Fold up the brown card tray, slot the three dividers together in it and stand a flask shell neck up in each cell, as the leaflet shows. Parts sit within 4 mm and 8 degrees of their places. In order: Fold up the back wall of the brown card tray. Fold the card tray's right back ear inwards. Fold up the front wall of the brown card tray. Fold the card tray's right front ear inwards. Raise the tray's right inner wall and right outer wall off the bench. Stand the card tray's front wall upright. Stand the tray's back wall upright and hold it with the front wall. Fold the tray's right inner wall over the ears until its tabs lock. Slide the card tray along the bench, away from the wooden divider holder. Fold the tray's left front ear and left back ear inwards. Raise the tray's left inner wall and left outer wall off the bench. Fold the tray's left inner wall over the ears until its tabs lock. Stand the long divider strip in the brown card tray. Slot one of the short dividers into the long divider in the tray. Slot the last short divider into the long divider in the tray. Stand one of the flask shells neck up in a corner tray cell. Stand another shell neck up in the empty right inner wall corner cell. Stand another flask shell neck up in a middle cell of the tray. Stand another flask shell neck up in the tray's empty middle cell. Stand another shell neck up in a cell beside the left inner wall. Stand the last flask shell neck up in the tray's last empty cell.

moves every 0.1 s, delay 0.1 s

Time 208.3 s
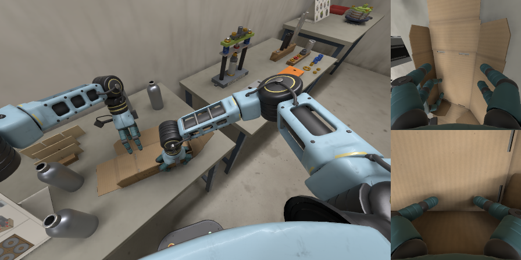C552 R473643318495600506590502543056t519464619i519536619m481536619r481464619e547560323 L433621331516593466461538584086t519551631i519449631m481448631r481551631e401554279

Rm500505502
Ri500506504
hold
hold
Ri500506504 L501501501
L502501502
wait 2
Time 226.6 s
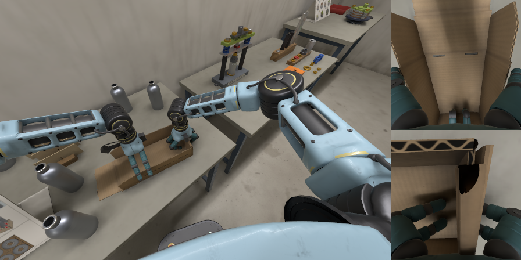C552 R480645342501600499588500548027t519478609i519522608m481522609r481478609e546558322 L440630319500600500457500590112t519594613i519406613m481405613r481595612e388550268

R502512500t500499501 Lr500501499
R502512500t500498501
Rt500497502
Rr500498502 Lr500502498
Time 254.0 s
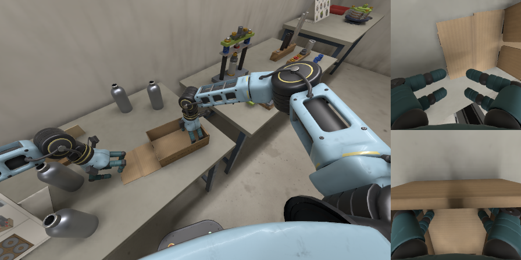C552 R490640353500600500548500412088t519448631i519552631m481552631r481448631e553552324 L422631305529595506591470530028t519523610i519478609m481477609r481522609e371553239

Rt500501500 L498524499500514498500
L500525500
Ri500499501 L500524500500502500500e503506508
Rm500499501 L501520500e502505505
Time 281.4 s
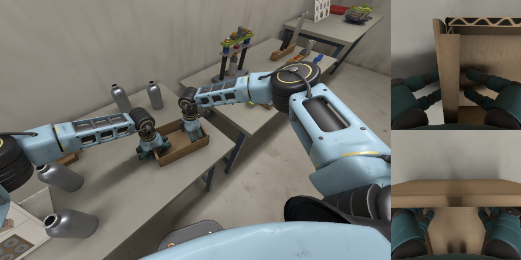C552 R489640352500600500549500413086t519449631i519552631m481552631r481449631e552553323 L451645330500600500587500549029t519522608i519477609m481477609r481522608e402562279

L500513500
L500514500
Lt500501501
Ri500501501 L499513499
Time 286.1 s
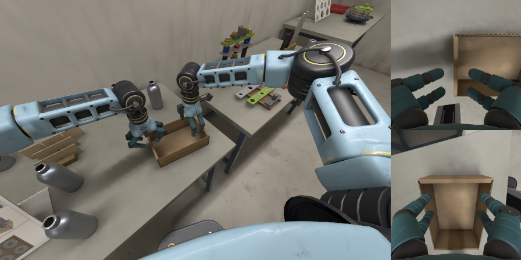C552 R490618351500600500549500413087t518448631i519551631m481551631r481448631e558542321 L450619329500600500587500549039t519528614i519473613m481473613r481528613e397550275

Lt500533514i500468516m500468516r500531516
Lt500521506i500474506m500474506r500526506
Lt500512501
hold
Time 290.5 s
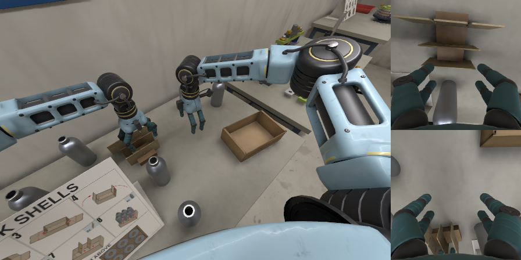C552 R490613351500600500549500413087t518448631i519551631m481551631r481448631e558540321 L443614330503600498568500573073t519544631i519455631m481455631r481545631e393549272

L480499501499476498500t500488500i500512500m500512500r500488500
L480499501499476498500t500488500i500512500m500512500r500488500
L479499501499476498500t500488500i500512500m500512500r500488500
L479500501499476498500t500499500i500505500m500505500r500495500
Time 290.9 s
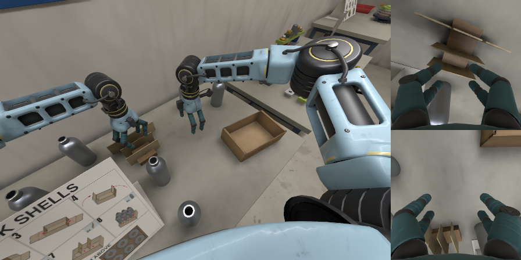C552 R490613351500600500549500413087t518448631i519551631m481551631r481448631e558540321 L436614330505600498546500589046t519530631i519468631m481468631r481532631e390549269

L479500501499476498500t500491498i500514497m500514497r500486497
L480500501500477499500t500496500i500505500m500505500r500495500
L480499501500477499500t500490497i500514496m500514496r500486496
L480499501500477499500t500480493i500529488m500529488r500471488
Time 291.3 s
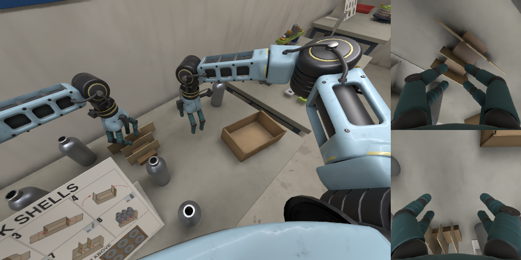C552 R490613351500600500549500413087t518448631i519551631m481551631r481448631e558540321 L429614331508600499521500598028t519522630i519478630m481478630r481522630e387550266

L480499501500476498500t500501501i500498501m500498501r500502501
L480499500500476498500t500507503
L480499500500476498500
L480500500500476498500
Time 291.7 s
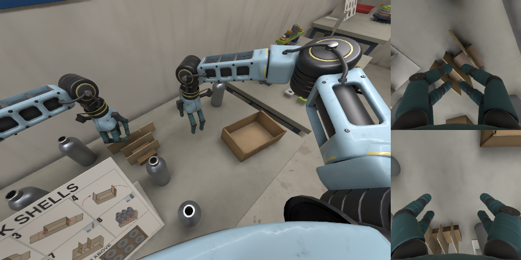C552 R490613351500600500549500413087t518448631i519551631m481551631r481448631e558540321 L423614331510599501494500600021t519520631i519483630m481483630r481517630e384550263

L480500501500476498500
L481501501500476498500e494498491
L481502501501476498500
L482504501501476498500
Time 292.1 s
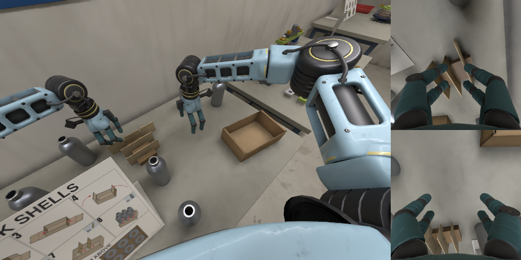C552 R490613351500600500549500413087t518448631i519551631m481551631r481448631e559540321 L416614332512599504468500595028t519522631i519478631m481478631r481522631e381550260

L483507500501476498500
L486509500501477498500
L489510500501480499500
L493509500501484499500
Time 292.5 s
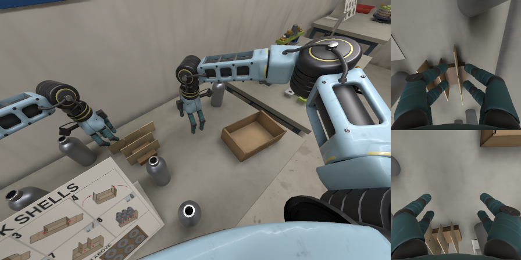C552 R490613351500600500549500413087t518448631i519551631m481551631r481448631e559540321 L411617333513599508444500583028t519522631i519478631m481478631r481522631e379550256

L496507499500490500500
L499503499500494500500
L500501499500498500500
hold
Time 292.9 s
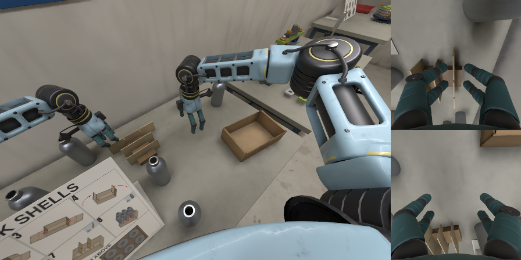C552 R490613351500600500549500413087t518448631i519551631m481551631r481448631e559540321 L409619333512599510434500575028t519522631i519478631m481478631r481522631e378551255

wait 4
L501498499
hold
hold
hold
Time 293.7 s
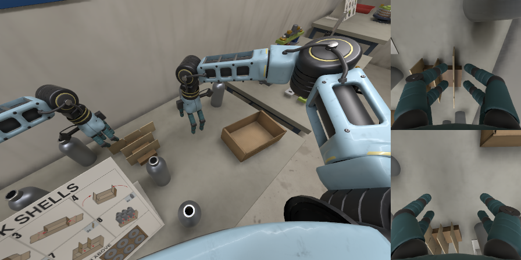C552 R490613351500600500549500413087t518448631i519551631m481551631r481448631e559540321 L409619333512599510434500575028t519522631i519478631m481478631r481522631e378551255

hold
L505505498
L508512498500500501500
L508521498
L505527499
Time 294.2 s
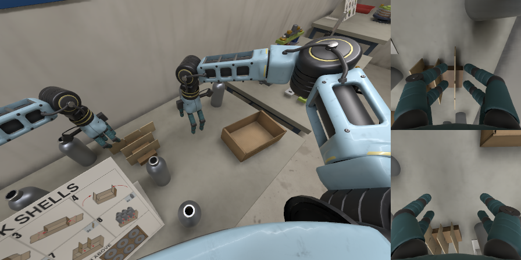C552 R490613351500600500549500413087t518448631i519551631m481551631r481448631e559540321 L411621333512599510434500575028t519522631i519478631m481478631r481522631e378552256

L503528499
L501525499
L501516499
hold
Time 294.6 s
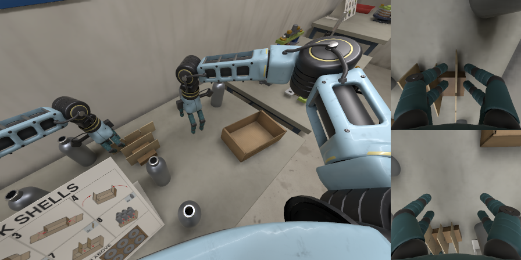C552 R490613351500600500549500413087t518448631i519551631m481551631r481448631e559540321 L411630333512599510434500575028t519522631i519478631m481478631r481522631e380555257

L501502499
hold
hold
Lt500495500i500505500m500505500r500495500
hold
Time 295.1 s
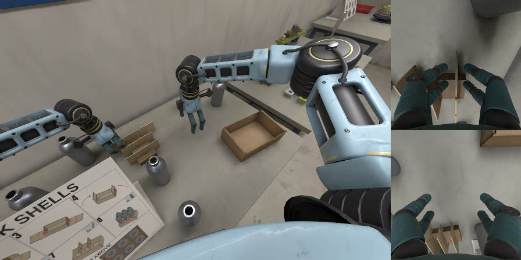C552 R490613351500600500549500413087t518448631i519551631m481551631r481448631e559540321 L412631333511599510434500575028t519522631i519478631m481478631r481522631e380556257

L500499499t500495500i500505500m500505500r500495500
Lt500495500i500505500m500505500r500495500
Lt500495500i500505500m500505500r500495500
Lt500495500i500505500m500505500r500495500
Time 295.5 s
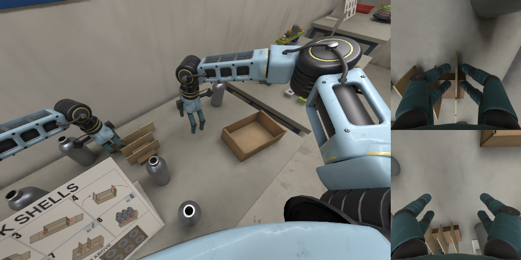C552 R490613351500600500549500413087t518448631i519551631m481551631r481448631e559540321 L411631333511599510434500575016t519516631i519484631m481484631r481516631e380556257

Lt500495500i500505500m500505500r500495500
Lt500495500i500505500m500505500r500495500
Lt500495500i500505500m500505500r500495500
Lt500495500i500505500m500505500r500495500
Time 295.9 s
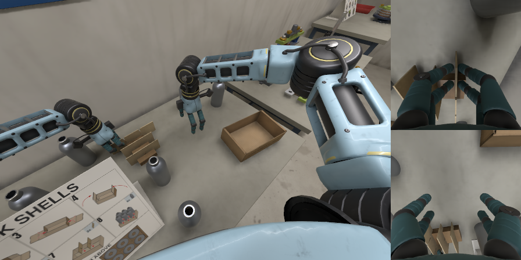C552 R490613351500600500549500413087t518448631i519551631m481551631r481448631e559540321 L411631333511599510434500575004t519509631i519489631m481489631r481511631e380556257

Lt500495500i500505500m500505500r500495500
Lt500499499i500502499m500501499r500499499
Lt500494496i500510495m500510495r500491495
Lt500488493i500519489m500518490r500482490
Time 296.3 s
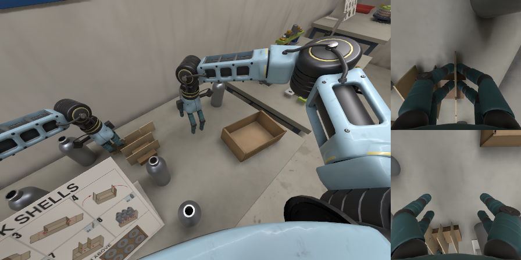C552 R490613351500600500549500413087t518448631i519551631m481551631r481448631e558540321 L411631333511599510434500575000t519507632i519491632m481491631r481508631e380556257

Lt500484491i500524486m500523486r500477487
Lt500485492i500523487m500522487
Lr500479488
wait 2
R494500496500499500500t500512500i500488500m500487500r500511500 L500494499
R486501492500498500500 L501487499
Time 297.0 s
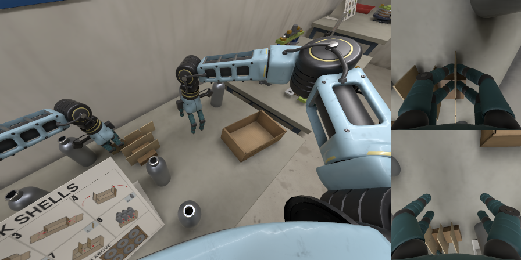C552 R490613351500600500549500413087t518448631i519551631m481551631r481449631e559540321 L411631333511599510434500575000t519506630i519493631m481493630r481507630e380556257

R477503487500497500500t500512500i500488500m500488500r500511500 L501475499
R471504484500496500500t500512500i500488500m500488500r500511500 L501465499
R467504482500496500500t500512500i500488500m500488500r500512500 L500453499
R466504482500496500500t500512500i500488500m500488500r500512500 L499446499e498479496
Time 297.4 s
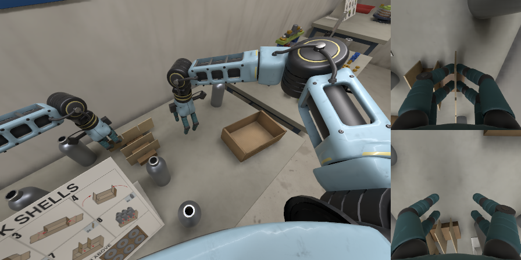C552 R483614348501600500552500414056t519465631i519536631m481536631r481462631e554540321 L411623332511599510434500575000t519506630i519493631m481493630r481507630e379554256

R466503482500496501500t500511500i500488500m500489500r500512500 L489447496e496479492
R466504482500495501500t500505500i500495500m500495500r500506500 L478453493
R466504482500495501500t500504500i500495500m500495500r500506500 L473462491
R466504481501495500500t500503499i500495499m500496499r500505499 L475471491
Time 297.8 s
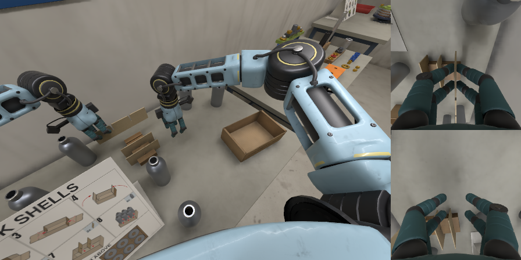C552 R472615342500600500556499417033t519476631i519525631m481525631r481473631e544541321 L407607331511599511434499575000t519506630i519493631m481493630r481507630e377547253

R466504482501496500500t500508498i500487497m500488497r500513497 L484482494
R467504482501496501500t500501500i500499500m500499500r500502500
R467504482500496501500t500498501
R467504482500496501500
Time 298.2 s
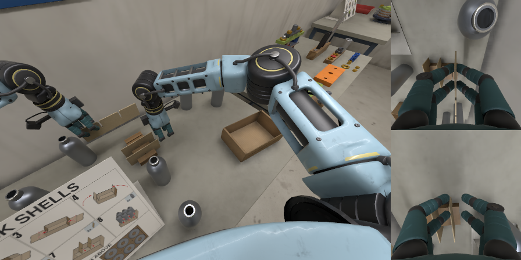C552 R460617337501600500560500420022t519480630i519519630m481519630r481481630e534543320 L402601330512599510434500575000t519506630i519493631m481493630r481507630e376545250

R467504482500495501500
R467504482500495501500
R471503484
R477502487501497501500
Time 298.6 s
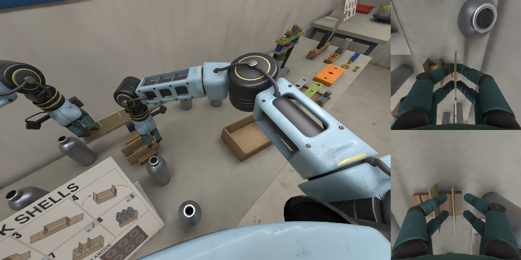C552 R449618331501600500564499423029t519477631i519522631m481522631r481478631e524546317 L402601330512599510434500575000t519506630i519493631m481493630r481507630e376545250

R486501492
hold
R499500498500500500500
hold
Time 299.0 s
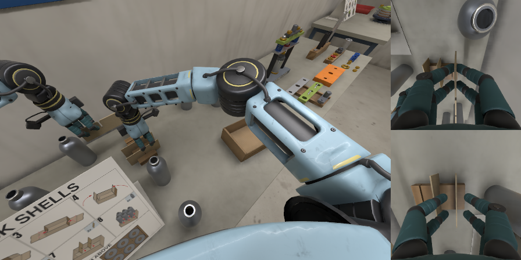C552 R445619329500600500565500424029t519477631i519522631m481522631r481478631e518547314 L402601330512599510434500575000t519506630i519493631m481493630r481507630e376545250

L501499499
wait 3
R502499500
hold
R502498500
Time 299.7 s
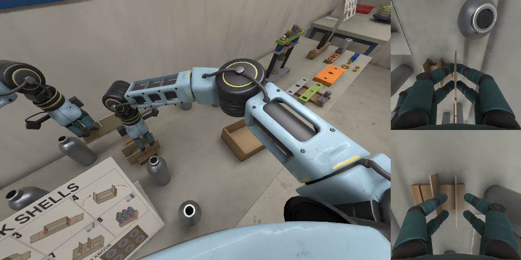C552 R444619328500600500565500424029t519477631i519522631m481522631r481478631e518547314 L402601330512599510434500575000t519506630i519493631m481493630r481507630e376545250

hold
hold
Lt500486493
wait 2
R496506494500499501500
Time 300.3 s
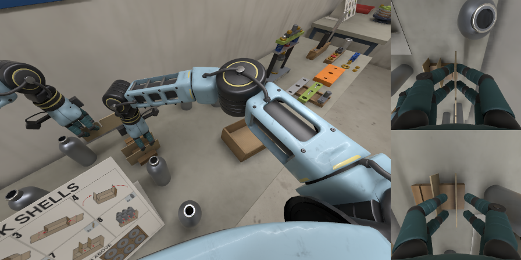C552 R445619329500600500565500424029t519477631i519522631m481522631r481478631e518547314 L402601330512599510434500575000t519506630i519493631m481493630r481507630e376545250

R491513489
R491522489
R494526493
R499527497
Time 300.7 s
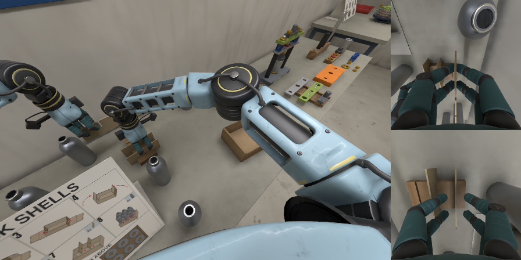C552 R442623326500600500566500425029t519477631i519522631m481522631r481478631e516549313 L402601330512599510434500575000t519506630i519493631m481493630r481507630e376545250

R501525499
R501517499
hold
R501502499
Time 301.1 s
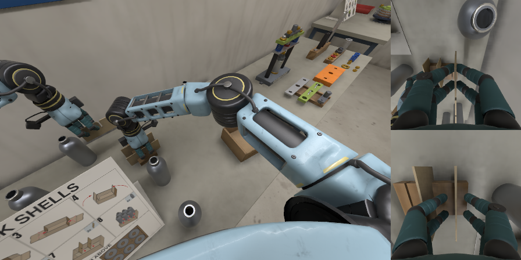C552 R441631326500600500566500425029t519477631i519522631m481522631r481478631e514554312 L402601330512599510434500575000t519506630i519493631m481493630r481507630e376545250

hold
hold
Rt500506500i500495500m500495500r500506500
hold
Rt500506500i500495500
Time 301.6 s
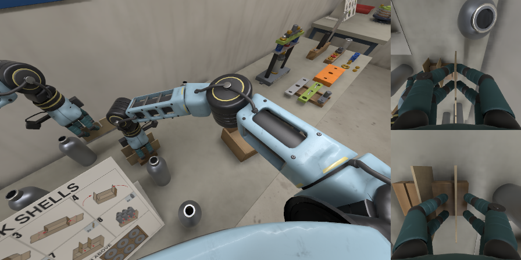C552 R442631326500600500566500425024t519480631i519521631m481520631r481480631e514554312 L402601330512599510434500575000t519506630i519493631m481493630r481507630e376545250

Rt500506500i500495500m500495500r500506500
Rt500506500i500495500m500495500r500506500
Rt500506500i500495500m500495500r500506500
Rt500506500i500495500m500495500r500506500
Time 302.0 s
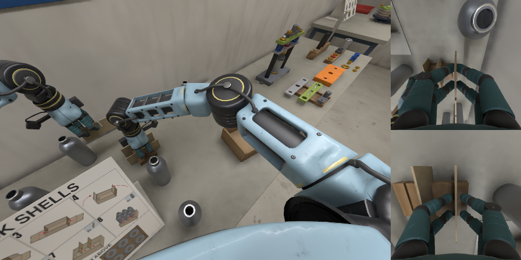C552 R442631326500600500566500425011t519488631i519515631m481515631r481487631e514554312 L402601330512599510434500575000t519506630i519493631m481493630r481507630e376545250

Rt500506500i500495500m500495500r500506500
Rt500506500i500495500m500495500r500506500
Ri500495500m500495500r500505500
Rt500502499i500498499m500499499r500502499
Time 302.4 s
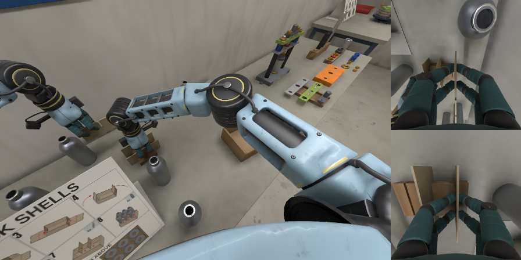C552 R442631326500600500566500425000t518494632i519510632m481510631r481493632e514554312 L402601330512599510434500575000t519506630i519493631m481493630r481507630e376545250

Rt500507496i500490495m500490495r500510495 Lt500487494i500523486
Rt500513493i500481490m500482491r500518490
Rt500516491i500476486m500477487r500523486
Ri500477487r500522487
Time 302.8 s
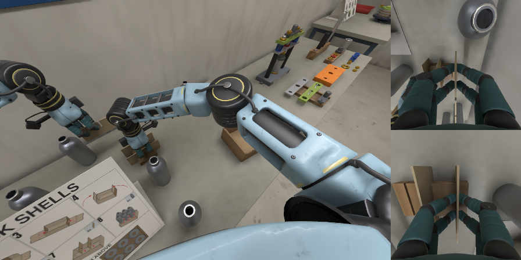C552 R442631326500600500566500425000t518495631i519509631m481509630r481495631e514554312 L402601330512599510434500575000t519506630i519493630m481493630r481507630e376545250

R502499499
hold
hold
R502494499
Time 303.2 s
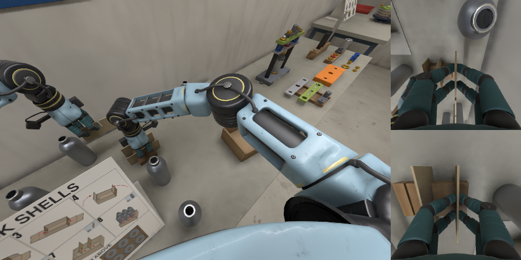C552 R442631326500600500566500425000t518495631i519509631m481508630r481495631e514554312 L402601330512599510434500575000t519506630i519493630m481493630r481507630e376545250

R502487499
R502475499
R501464499
R501453499
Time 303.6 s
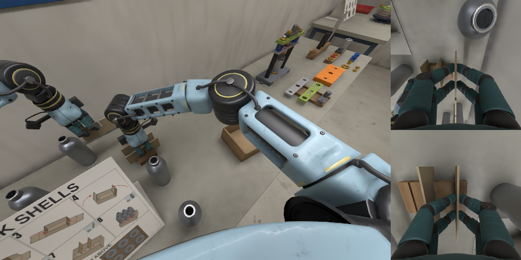C552 R442627326500600500566500425000t518495630i519509631m481508630r481495631e515552313 L402601330512599510434500575000t519506630i519493630m481493630r481507630e376545250

R501447499
R502450499
R502459499
R502474499
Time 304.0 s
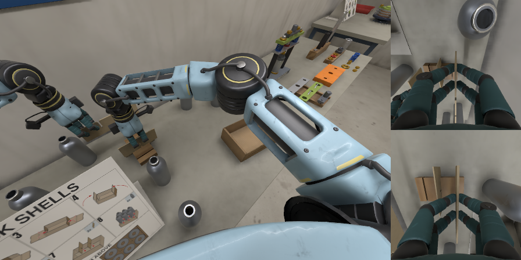C552 R442611326499600500566501425000t518495630i519509631m481508630r481495631e517544313 L402601330512599510434500575000t519506630i519493630m481493630r481507630e376545250

hold
hold
hold
hold
B500498500
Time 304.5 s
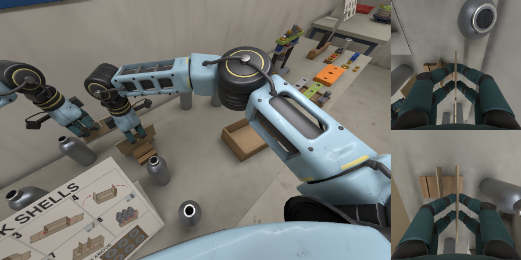C552 R442606326500600500566500425000t518495630i519509631m481508630r481495631e517541313 L402601330512599510434500575000t519506630i519493630m481493630r481507630e376545250

B500492500
B501482500
B502472500
B502463500
